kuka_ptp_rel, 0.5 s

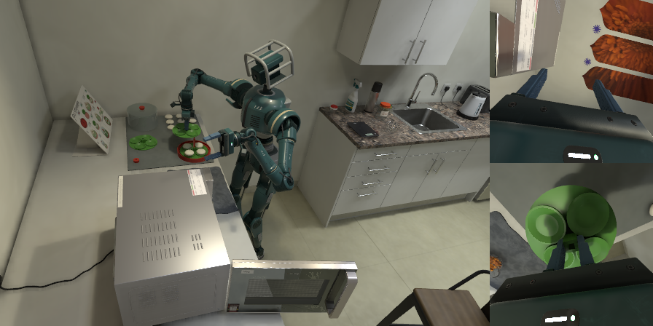R joints 97 67 -94 122 94 -91 88, 376 -273 1069, -1 0 -100, -54 -84 1, 24. L joints 42 44 -12 125 23 -70 122, 560 291 1309, 100 -2 -9, 9 -2 100, 88. Torso joints 485. Base. Camera 1120 1242 2056, -51 -63 -59, -82 56 11

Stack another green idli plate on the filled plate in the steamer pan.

R: PTP_REL {A1 0.31, A2 -7.67, A3 -0.87, A4 4.58, A5 -0.26, A6 1.97, A7 -2.70}
R: GRIP(9.5)
L: PTP_REL {A1 0.48, A2 -0.05, A3 -0.11, A4 -0.04, A5 0.15, A6 -0.34, A7 -0.06}
SET_torso({t1 -1.9})
